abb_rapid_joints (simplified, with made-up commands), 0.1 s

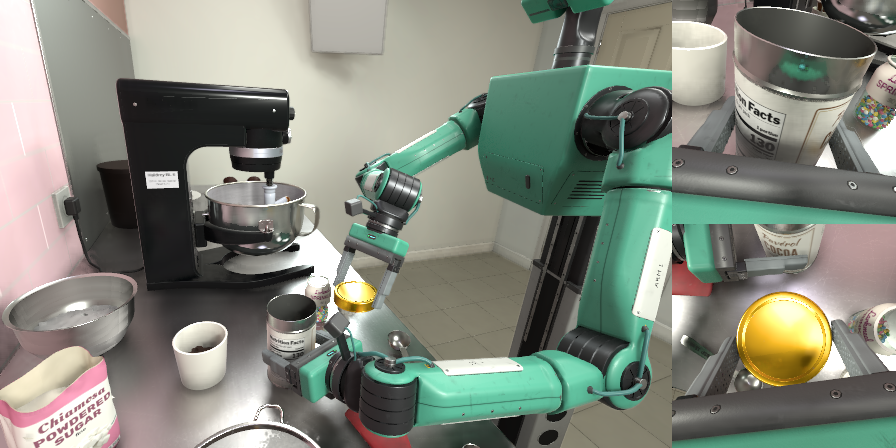R joints 59 -2 -78 90 -141 82 45, 543 205 120, 36 28 -89, 63 -78 1, 88. L joints 13 19 4 81 -90 61 -76, 669 272 56, 60 -77 -21, -79 -61 0, 82. Torso joints 822. Camera 673 760 454, -14 -93 -33, -99 12 5
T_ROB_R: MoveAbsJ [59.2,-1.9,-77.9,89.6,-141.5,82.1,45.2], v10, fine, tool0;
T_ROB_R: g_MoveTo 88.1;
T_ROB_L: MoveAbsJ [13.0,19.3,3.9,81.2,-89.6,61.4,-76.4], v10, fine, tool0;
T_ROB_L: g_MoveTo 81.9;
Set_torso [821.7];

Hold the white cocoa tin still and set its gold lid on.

T_ROB_R: MoveAbsJ [62.9,-3.3,-75.0,86.0,-137.6,82.7,41.6], v300, fine, tool0;
T_ROB_R: g_MoveTo 78.4;
T_ROB_L: MoveAbsJ [13.0,19.3,4.0,81.2,-89.5,61.4,-76.4], v20, fine, tool0;
T_ROB_L: g_MoveTo 71.9;
